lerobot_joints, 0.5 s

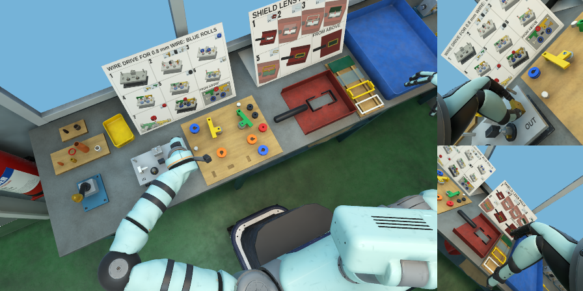R joints -15 97 75 118 147 -124 77, 321 -393 347, 0 0 -100, 100 0 0, 81, tips 13 -10 103, 18 89 104, 3 89 105. L joints 94 79 -89 116 79 -67 89, 533 251 92, 0 0 -100, -100 -1 0, 9, tips 13 -25 104, 13 -54 105, 6 -38 53. Torso joints 231. Base. Camera 243 240 966, 28 -13 -95, -42 -91 0
{"right_j1.pos": -15.3, "right_j2.pos": 97.0, "right_j3.pos": 75.5, "right_j4.pos": 118.0, "right_j5.pos": 147.0, "right_j6.pos": -124.3, "right_j7.pos": 76.8, "right_grip.pos": 100, "right_thumb_x.pos": 12.6, "right_thumb_y.pos": -10.3, "right_thumb_z.pos": 103.3, "right_index_x.pos": 17.8, "right_index_y.pos": 89.0, "right_index_z.pos": 104.3, "right_middle_x.pos": 3.4, "right_middle_y.pos": 89.5, "right_middle_z.pos": 105.3, "left_j1.pos": 93.9, "left_j2.pos": 79.2, "left_j3.pos": -89.3, "left_j4.pos": 115.8, "left_j5.pos": 79.1, "left_j6.pos": -66.9, "left_j7.pos": 88.9, "left_grip.pos": 11, "left_thumb_x.pos": 12.8, "left_thumb_y.pos": -24.7, "left_thumb_z.pos": 104.0, "left_index_x.pos": 12.9, "left_index_y.pos": -54.0, "left_index_z.pos": 105.2, "left_middle_x.pos": 5.9, "left_middle_y.pos": -38.0, "left_middle_z.pos": 53.0, "t1.pos": 230.9, "forward.pos": 0.0, "left.pos": 0.0, "turn_left.pos": 0.0}

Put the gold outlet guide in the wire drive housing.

{"right_j1.pos": -15.3, "right_j2.pos": 97.1, "right_j3.pos": 75.4, "right_j4.pos": 117.9, "right_j5.pos": 147.0, "right_j6.pos": -124.3, "right_j7.pos": 76.7, "right_grip.pos": 100, "right_thumb_x.pos": 12.6, "right_thumb_y.pos": -10.2, "right_thumb_z.pos": 103.3, "right_index_x.pos": 17.8, "right_index_y.pos": 89.0, "right_index_z.pos": 104.3, "right_middle_x.pos": 3.4, "right_middle_y.pos": 89.4, "right_middle_z.pos": 105.3, "left_j1.pos": 93.2, "left_j2.pos": 78.9, "left_j3.pos": -89.4, "left_j4.pos": 115.6, "left_j5.pos": 78.2, "left_j6.pos": -66.5, "left_j7.pos": 89.2, "left_grip.pos": 0, "left_thumb_x.pos": 13.6, "left_thumb_y.pos": -37.1, "left_thumb_z.pos": 100.5, "left_index_x.pos": 14.9, "left_index_y.pos": -40.8, "left_index_z.pos": 101.0, "left_middle_x.pos": 5.9, "left_middle_y.pos": -38.0, "left_middle_z.pos": 53.0, "t1.pos": 230.9, "forward.pos": 0.0, "left.pos": 0.1, "turn_left.pos": 0.0}
